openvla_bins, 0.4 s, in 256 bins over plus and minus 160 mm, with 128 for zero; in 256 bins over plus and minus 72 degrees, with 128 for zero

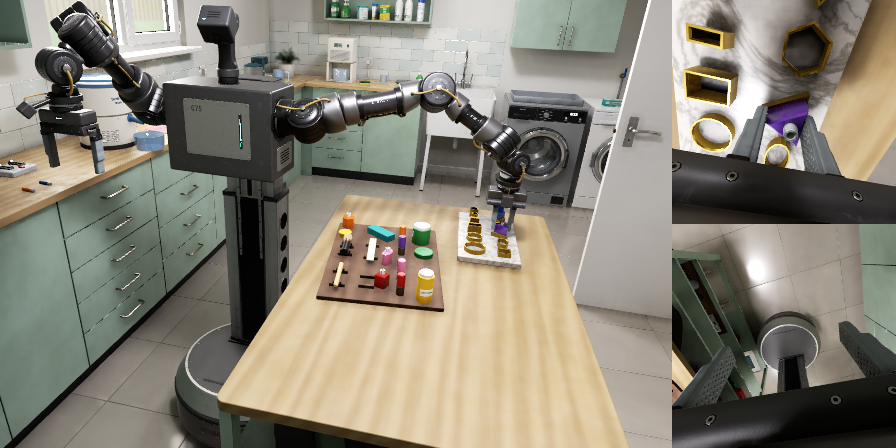R -572 -131 1104, -3 92 40, -96 -15 25, 110. L 511 6 1550, -4 91 41, 97 13 -20, 35. Base. Camera 665, 3 -92 -40

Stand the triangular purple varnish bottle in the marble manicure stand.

128 128 128 128 128 128 255 128 131 129 128 128 128 58 128 128 128
